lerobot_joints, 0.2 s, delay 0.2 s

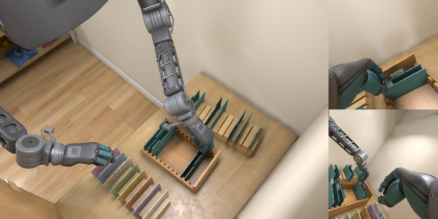R joints -41 18 5 127 77 -41 -69, 332 -178 300, 36 35 -86, 61 61 50, 10, tips 15 34 124, 24 59 125, 6 59 126, -10 40 66. L joints 3 13 -37 85 -22 -52 60, 481 114 123, 7 -2 -100, -98 -17 -7, 2, tips 14 -38 125, 24 -54 126, 6 -56 125, -10 -43 55. Torso joints 748. Base. Camera 693 -222 1063, -40 33 -86, 71 70 -7
{"right_j1.pos": -41.1, "right_j2.pos": 18.4, "right_j3.pos": 5.4, "right_j4.pos": 127.3, "right_j5.pos": 76.6, "right_j6.pos": -41.2, "right_j7.pos": -68.6, "right_grip.pos": 10, "right_thumb_x.pos": 15.1, "right_thumb_y.pos": 34.2, "right_thumb_z.pos": 124.4, "right_index_x.pos": 23.7, "right_index_y.pos": 58.7, "right_index_z.pos": 125.2, "right_middle_x.pos": 5.9, "right_middle_y.pos": 58.8, "right_middle_z.pos": 125.6, "right_ring_x.pos": -10.1, "right_ring_y.pos": 40.2, "right_ring_z.pos": 66.3, "left_j1.pos": 2.7, "left_j2.pos": 13.5, "left_j3.pos": -37.2, "left_j4.pos": 85.3, "left_j5.pos": -21.7, "left_j6.pos": -52.4, "left_j7.pos": 60.4, "left_grip.pos": 2, "left_thumb_x.pos": 14.3, "left_thumb_y.pos": -38.0, "left_thumb_z.pos": 124.6, "left_index_x.pos": 24.2, "left_index_y.pos": -54.5, "left_index_z.pos": 125.8, "left_middle_x.pos": 5.9, "left_middle_y.pos": -56.3, "left_middle_z.pos": 124.6, "left_ring_x.pos": -9.9, "left_ring_y.pos": -43.0, "left_ring_z.pos": 55.2, "t1.pos": 748.3, "forward.pos": 0.0, "left.pos": 0.0, "turn_left.pos": 0.0}

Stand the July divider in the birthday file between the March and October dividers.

{"right_j1.pos": -41.1, "right_j2.pos": 18.4, "right_j3.pos": 5.4, "right_j4.pos": 127.3, "right_j5.pos": 76.5, "right_j6.pos": -41.2, "right_j7.pos": -68.5, "right_grip.pos": 10, "right_thumb_x.pos": 15.1, "right_thumb_y.pos": 34.7, "right_thumb_z.pos": 124.0, "right_index_x.pos": 23.7, "right_index_y.pos": 59.2, "right_index_z.pos": 124.9, "right_middle_x.pos": 5.9, "right_middle_y.pos": 58.3, "right_middle_z.pos": 125.1, "right_ring_x.pos": -10.2, "right_ring_y.pos": 39.9, "right_ring_z.pos": 66.6, "left_j1.pos": 2.7, "left_j2.pos": 13.5, "left_j3.pos": -37.2, "left_j4.pos": 85.3, "left_j5.pos": -21.7, "left_j6.pos": -52.5, "left_j7.pos": 60.4, "left_grip.pos": 10, "left_thumb_x.pos": 14.3, "left_thumb_y.pos": -34.9, "left_thumb_z.pos": 124.6, "left_index_x.pos": 24.2, "left_index_y.pos": -59.1, "left_index_z.pos": 125.8, "left_middle_x.pos": 5.9, "left_middle_y.pos": -58.2, "left_middle_z.pos": 124.6, "left_ring_x.pos": -9.9, "left_ring_y.pos": -41.9, "left_ring_z.pos": 60.4, "t1.pos": 748.3, "forward.pos": -0.2, "left.pos": 0.0, "turn_left.pos": 0.0}
